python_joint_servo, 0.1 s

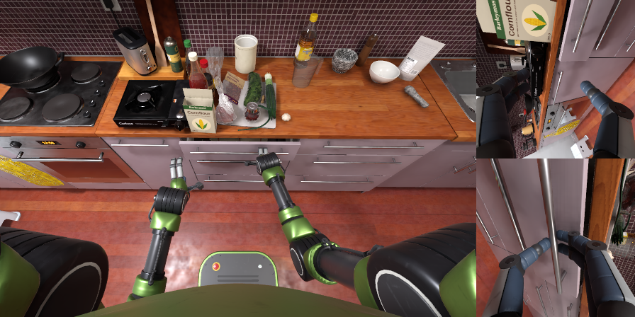R joints -16 4 80 -6 -67 18, 624 -116 817, 85 -2 -52, 52 -1 85, 6, tips 0 -15 145, 12 8 146, -12 9 146. L joints -9 -27 129 -9 -77 20, 458 224 961, 90 18 -40, -39 -8 -92, 79, tips 0 49 146, 12 -48 147, -12 -48 147. Torso joints 693. Base. Head 0 60. Camera 99 0 1682, 50 0 -87, 0 -100 0
right.servo_j([-0.271, 0.078, 1.399, -0.101, -1.170, 0.315])
right.gripper.move(0.006)
right.move_thumb(0.000, -0.015, 0.145)
right.move_index(0.012, 0.008, 0.146)
right.move_middle(-0.012, 0.009, 0.146)
left.servo_j([-0.155, -0.471, 2.245, -0.159, -1.341, 0.355])
left.gripper.move(0.079)
left.move_thumb(0.000, 0.049, 0.146)
left.move_index(0.012, -0.048, 0.147)
left.move_middle(-0.012, -0.048, 0.147)
torso.move(0.693)
base.move(0.000, 0.000, 0.000)
head.move(-0.001, 1.050)

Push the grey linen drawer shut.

right.servo_j([-0.267, 0.099, 1.380, -0.100, -1.166, 0.311])
right.gripper.move(0.000)
right.move_thumb(0.000, 0.008, 0.134)
right.move_index(0.012, -0.007, 0.138)
right.move_middle(-0.012, -0.007, 0.138)
left.servo_j([-0.155, -0.472, 2.244, -0.158, -1.339, 0.355])
left.gripper.move(0.080)
head.move(0.001, 1.049)
